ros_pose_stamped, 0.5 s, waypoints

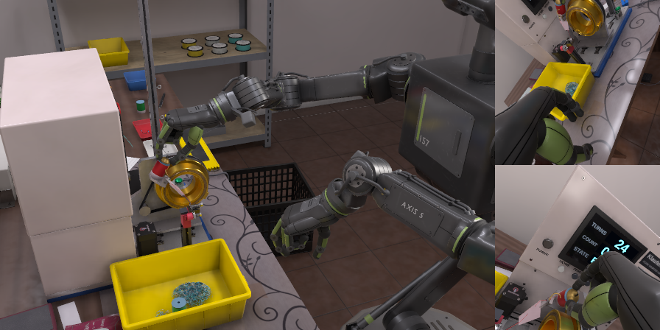R 653 -187 235, 51 0 -86, 86 -11 51, 8, tips 16 31 124, 16 64 126, 7 45 63, -10 42 56, -22 42 51. L 459 91 141, -1 0 -100, -81 58 0, 42, tips 15 -19 125, 24 -76 126, 6 -76 126, -10 -40 66, -21 -39 60. Camera 826 804 811, -29 -81 -52, -94 34 0
right_pose: {position: {x: 0.6525, y: -0.1868, z: 0.2353}, orientation: {x: 0.719, y: 0.643, z: 0.198, w: 0.175}}
right_gripper: {position: 0.0077}
right_thumb: {thumb_x: 0.0160, thumb_y: 0.0313, thumb_z: 0.1237}
right_index: {index_x: 0.0156, index_y: 0.0636, index_z: 0.1257}
right_middle: {middle_x: 0.0068, middle_y: 0.0446, middle_z: 0.0632}
right_ring: {ring_x: -0.0097, ring_y: 0.0421, ring_z: 0.0564}
right_little: {little_x: -0.0219, little_y: 0.0416, little_z: 0.0514}
left_pose: {position: {x: 0.4591, y: 0.0912, z: 0.1412}, orientation: {x: 0.458, y: -0.889, z: 0.000, w: 0.004}}
left_gripper: {position: 0.0422}
left_thumb: {thumb_x: 0.0148, thumb_y: -0.0185, thumb_z: 0.1248}
left_index: {index_x: 0.0237, index_y: -0.0756, index_z: 0.1256}
left_middle: {middle_x: 0.0064, middle_y: -0.0758, middle_z: 0.1258}
left_ring: {ring_x: -0.0097, ring_y: -0.0403, ring_z: 0.0661}
left_little: {little_x: -0.0210, little_y: -0.0389, little_z: 0.0596}

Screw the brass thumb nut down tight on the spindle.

right_pose: {position: {x: 0.6525, y: -0.1873, z: 0.2350}, orientation: {x: 0.782, y: 0.565, z: 0.211, w: 0.157}}
right_gripper: {position: 0.0000}
right_thumb: {thumb_x: 0.0170, thumb_y: 0.0404, thumb_z: 0.1209}
right_index: {index_x: 0.0174, index_y: 0.0507, index_z: 0.1220}
right_middle: {middle_x: 0.0068, middle_y: 0.0446, middle_z: 0.0630}
right_ring: {ring_x: -0.0098, ring_y: 0.0420, ring_z: 0.0563}
right_little: {little_x: -0.0212, little_y: 0.0408, little_z: 0.0521}
left_pose: {position: {x: 0.4590, y: 0.0913, z: 0.1414}, orientation: {x: 0.458, y: -0.889, z: 0.000, w: 0.003}}
left_thumb: {thumb_x: 0.0148, thumb_y: -0.0180, thumb_z: 0.1248}
left_index: {index_x: 0.0237, index_y: -0.0757, index_z: 0.1255}
left_ring: {ring_x: -0.0097, ring_y: -0.0404, ring_z: 0.0655}
left_little: {little_x: -0.0211, little_y: -0.0386, little_z: 0.0597}
